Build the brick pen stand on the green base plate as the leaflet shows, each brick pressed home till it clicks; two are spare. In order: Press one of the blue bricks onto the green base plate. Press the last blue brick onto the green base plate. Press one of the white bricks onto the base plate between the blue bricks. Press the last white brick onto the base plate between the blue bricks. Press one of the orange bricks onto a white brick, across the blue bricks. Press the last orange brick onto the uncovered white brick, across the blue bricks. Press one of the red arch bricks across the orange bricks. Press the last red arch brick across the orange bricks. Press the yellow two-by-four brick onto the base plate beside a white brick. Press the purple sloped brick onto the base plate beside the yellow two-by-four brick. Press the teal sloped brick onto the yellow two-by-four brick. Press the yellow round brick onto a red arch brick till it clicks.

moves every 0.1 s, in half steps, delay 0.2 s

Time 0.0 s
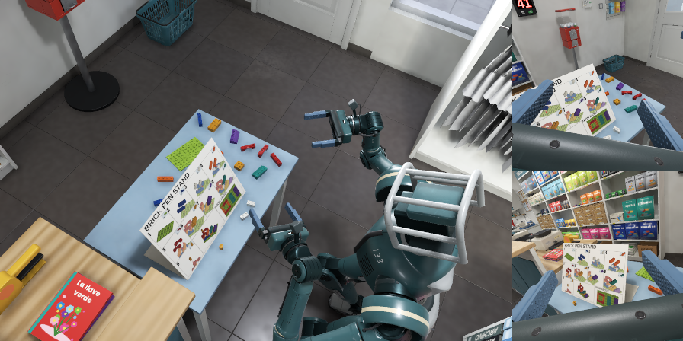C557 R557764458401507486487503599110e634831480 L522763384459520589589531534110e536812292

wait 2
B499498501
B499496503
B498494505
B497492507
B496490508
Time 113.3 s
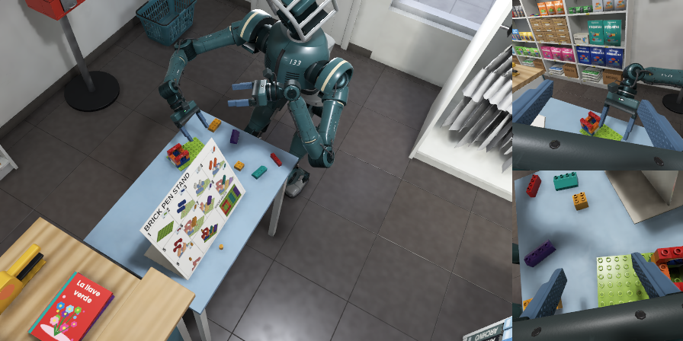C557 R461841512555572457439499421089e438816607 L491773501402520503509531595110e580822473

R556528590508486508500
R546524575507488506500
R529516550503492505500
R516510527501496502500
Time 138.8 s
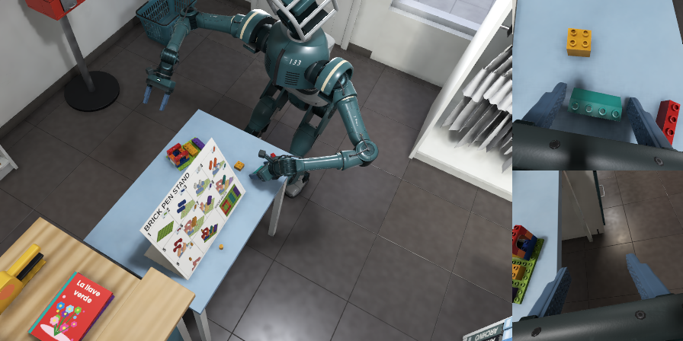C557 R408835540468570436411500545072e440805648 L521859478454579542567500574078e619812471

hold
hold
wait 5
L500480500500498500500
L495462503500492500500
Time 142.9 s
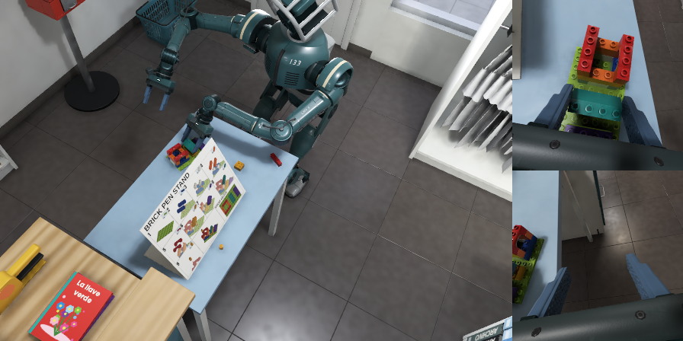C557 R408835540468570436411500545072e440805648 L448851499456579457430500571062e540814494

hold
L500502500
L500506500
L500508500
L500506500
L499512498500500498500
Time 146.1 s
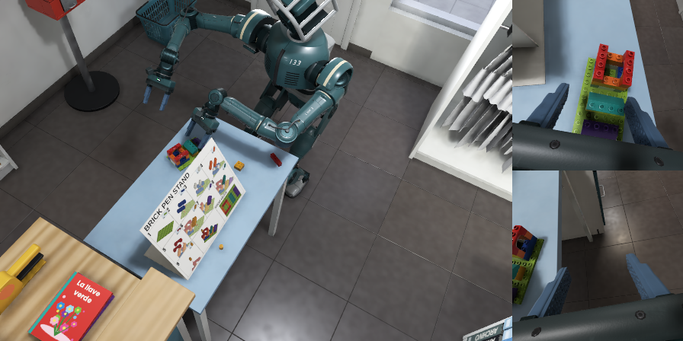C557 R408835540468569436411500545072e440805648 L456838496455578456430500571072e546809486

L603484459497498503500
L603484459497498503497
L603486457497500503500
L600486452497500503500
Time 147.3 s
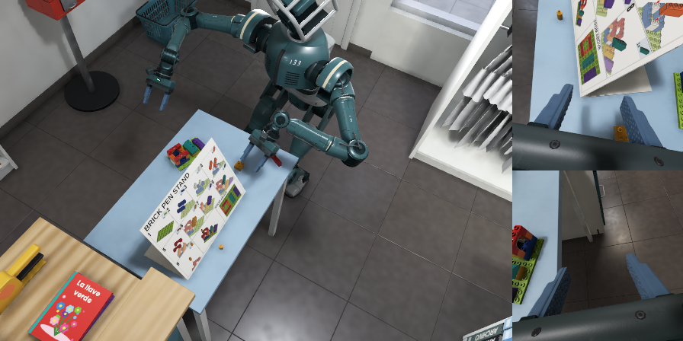C557 R408835540468569436411500545072e440805648 L511829460449569449430500571062e609807467

L465522397495500505500
L459524399495500505497
L454524402495500505500
L452524402495500505500
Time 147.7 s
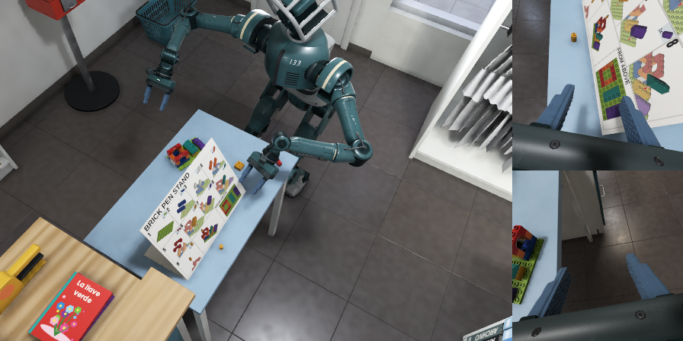C557 R408835540468570436411500545072e440805648 L508833437446566447430500571059e611809468

L451524404495500505500
L451522404495500505500e436502499
L451522404494500507500
L452522408494500507500
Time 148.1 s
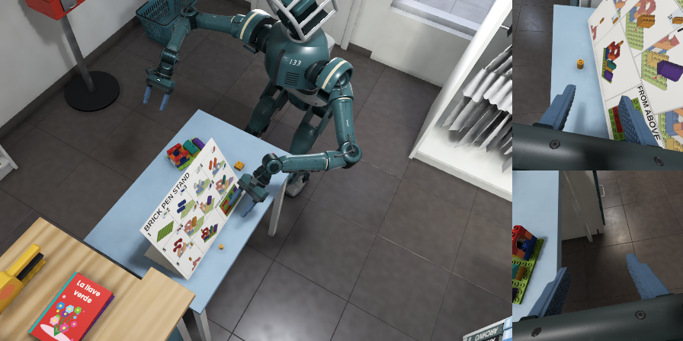C557 R408835540468570436411500545072e440805648 L499838416444562445430500571056e601811467

L460524427495500505500
L470522445
L482520471
L492514492
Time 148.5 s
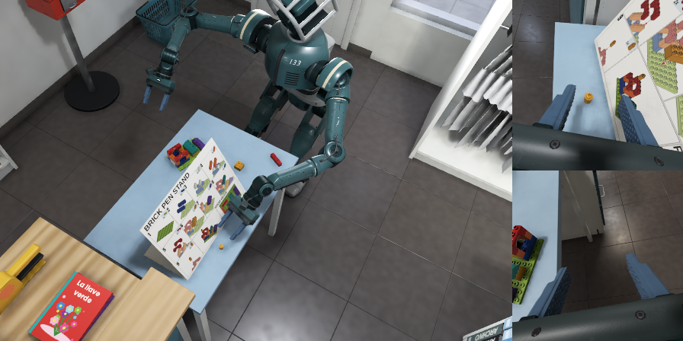C557 R408835540468570436411500545072e440805648 L490843397442558443430500571056e585812468

L497510503
hold
hold
L498500500
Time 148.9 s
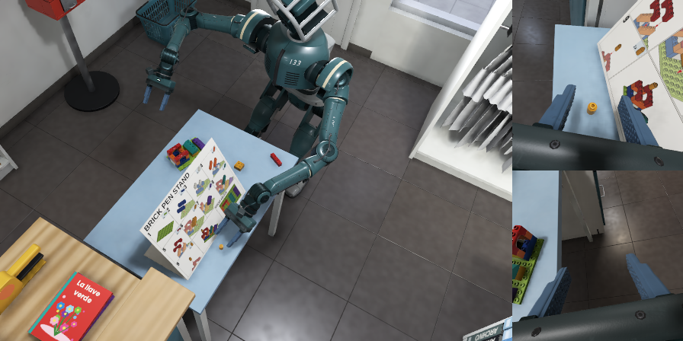C557 R408835540468570436411500545072e440805648 L489846393442558443430500571056e580812469

hold
hold
L495510497500500500487
L492522492500500500477
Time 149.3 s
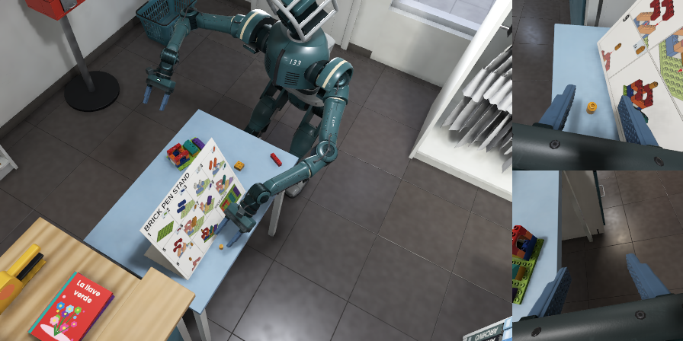C557 R408835540468570436411500545072e440805648 L488846393442558443430500571056e580812469

L492530490
L494532492500500502488
L495536497
L497536497
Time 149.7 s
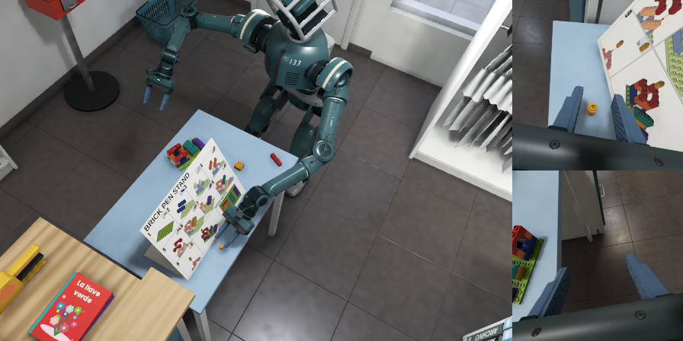C557 R408835540468570436411500545072e440805648 L487850392442558443430500571034e577814470

L500530498
L500522500
L500512500
hold
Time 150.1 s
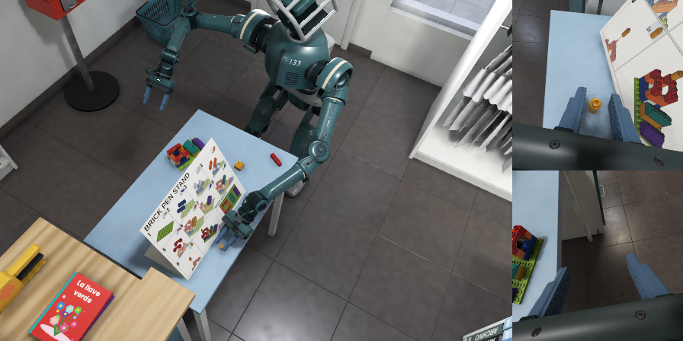C557 R408835540468570436411500545072e440805648 L486857391441557443430500571030e574816472

hold
L500500500500500498478
hold
hold
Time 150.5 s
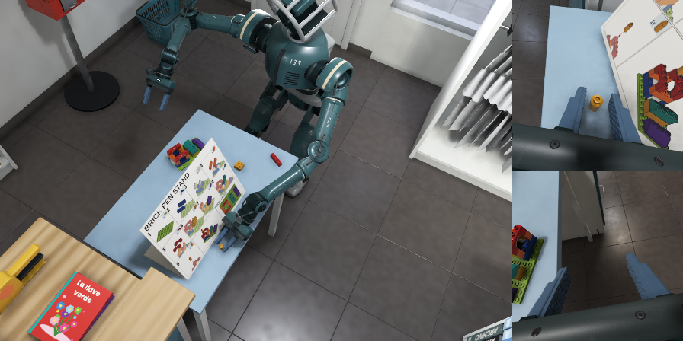C557 R408835540468570436411500545072e440805648 L487859391441557443430500571030e574817472

L500498500
hold
hold
hold
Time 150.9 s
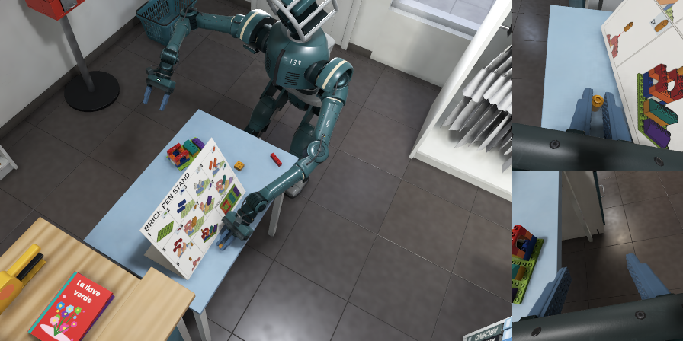C557 R408835540468570436411500545072e440805648 L487859391442558443430500571014e573817472

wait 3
L500486500
L501468502
L505440514500502500500
L509422531500504500500
L514420553500506500500
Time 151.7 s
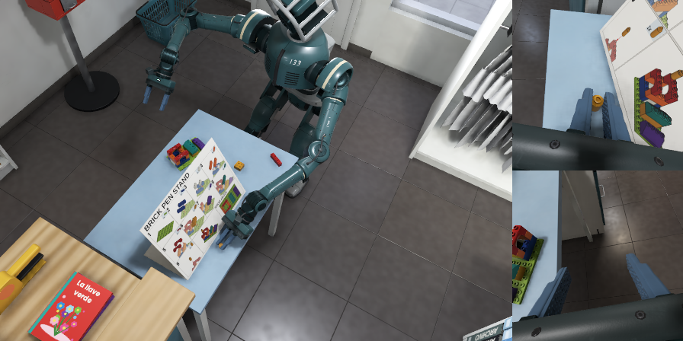C557 R408835540468570436411500545072e440805648 L486857391442558443430500571014e575816472

L519432573500506498500
L524448588502508499500
L526460595502508499500
L529472600502508499500
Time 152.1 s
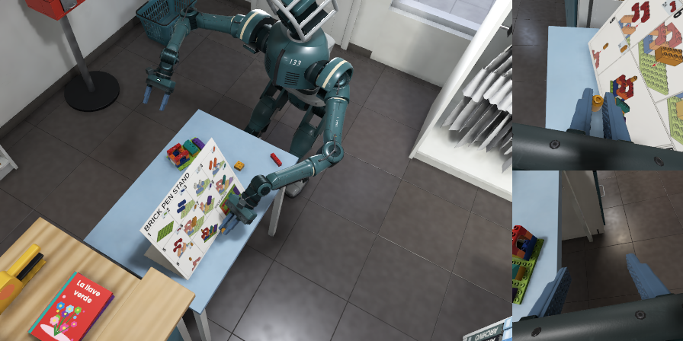C557 R408835540468570436411500545072e440805648 L489840401440558444432501573014e588811468

L529476602502508500500e554494499
L529478602502506499500e549488500
L528478604502508499500
L526476603502508499500
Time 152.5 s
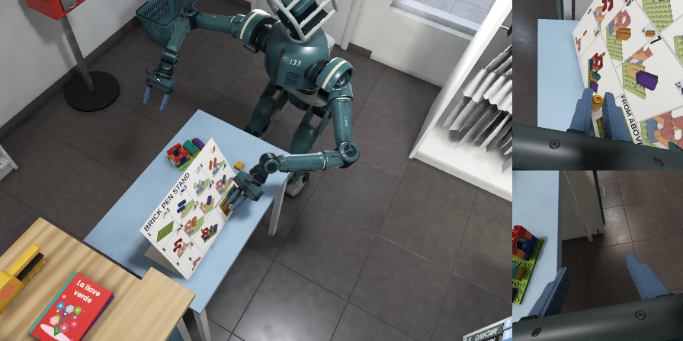C557 R408835540468570436411500545072e440805648 L495832422437558448436500577014e601810467

L527478601502508499500
L528478604500508498500
L526478603500508498500
L520478606502508499500
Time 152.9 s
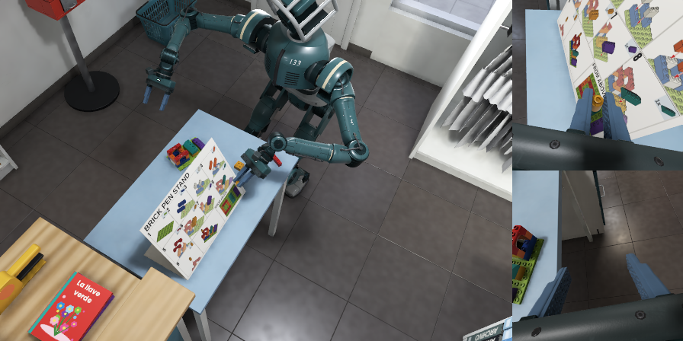C557 R408835540468570436411500545072e440805648 L500827444435559452440500580014e609808468

L511478606502510499500e486490497
L495482606502510499500e463492493
L475486603500510500500e436502493
L447494590500510500500e408508496
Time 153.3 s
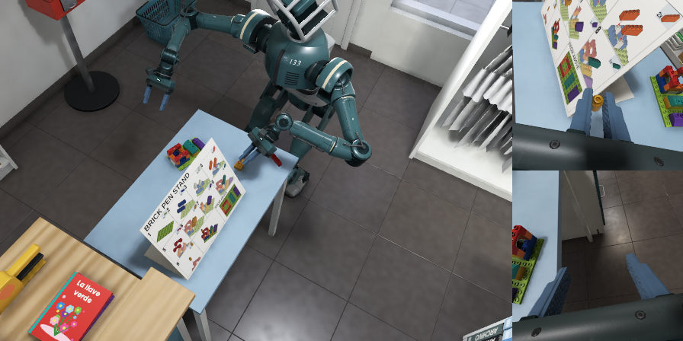C557 R408835540468570436411500545072e440805648 L504822466433560456445500584014e610807468

L426500575500510500500e394508503
L409508554500510498500e395510509
L400512538500510500500e404508516
L396516520500510502500
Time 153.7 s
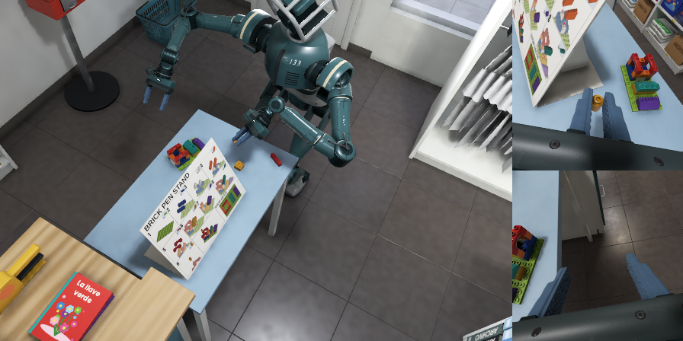C557 R408835540468570436411500545072e440805648 L494820485430560461451500587014e592808467

L395518509500510502500
L392520503500512502500
L395520501500512502500
L393520499500512502500
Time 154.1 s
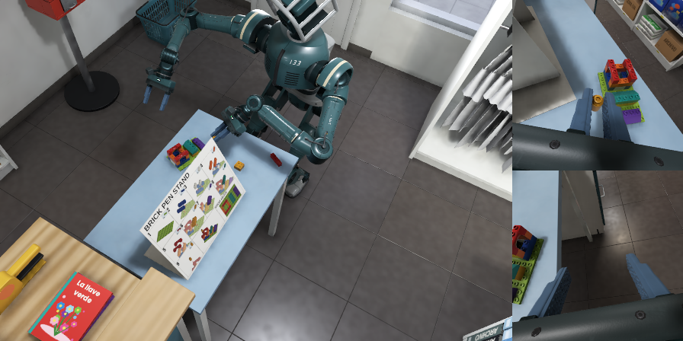C557 R408835540468570436411500545072e440805648 L472824490428560466457500590014e573810470

L395520499500512502500
L395520499500512502500
L395522499499512504500
L408530498499512504500
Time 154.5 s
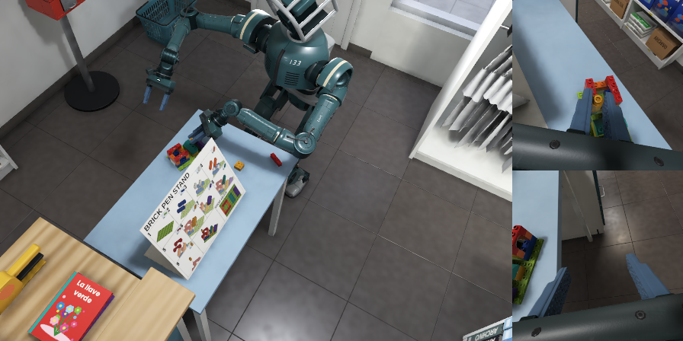C557 R408835540468570436411500545072e440805648 L450828489425560472465500594014e559810477

L428538499499510504500
L457538498500508502500
L482532498
L497524497
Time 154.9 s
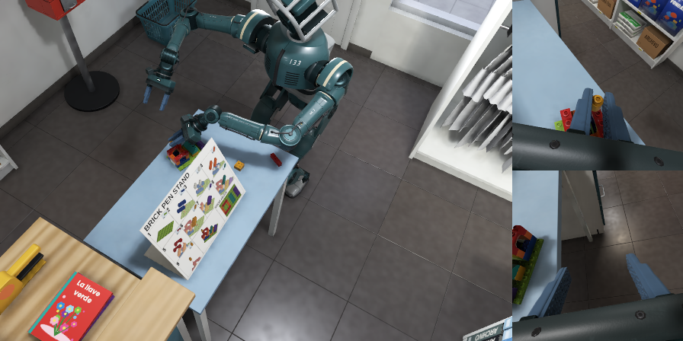C557 R408835540468570436411500545072e440805648 L431834489422558478473500596014e546811487

L500516498
hold
hold
L500500500
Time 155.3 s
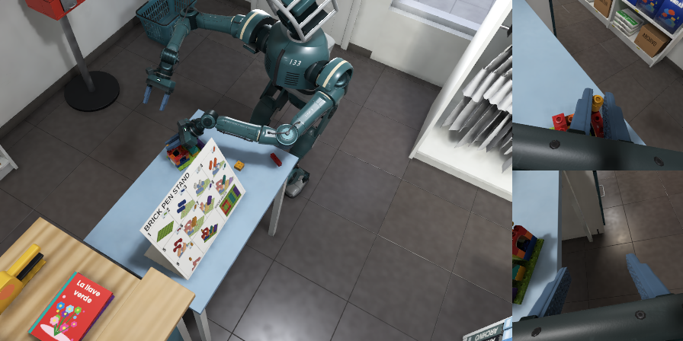C557 R408835540468570436411500545072e440805648 L428839489421558479475500597014e545813488

hold
hold
L498504500
L498508500
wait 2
